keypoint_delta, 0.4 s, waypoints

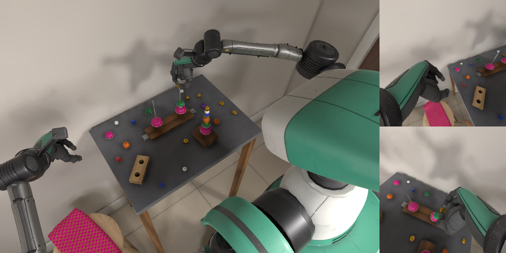R -43 664 663, -17 95 -28, -58 14 81, 4, tips 18 32 107, 18 60 108, 7 44 67, -10 42 60, -21 40 54. L -321 620 370, 34 91 26, 59 1 -81, 13, tips 15 -27 124, 15 -66 125, 6 -44 74, -10 -40 66, -22 -39 59. Base. Camera 841, -1 81 59, 100 1 0

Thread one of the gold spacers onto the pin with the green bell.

R500524500497501503502500496t500502499i500497499m500500500r500500500l500500500 L500500500t500500500i499500500m500500500l500500500 B500500500
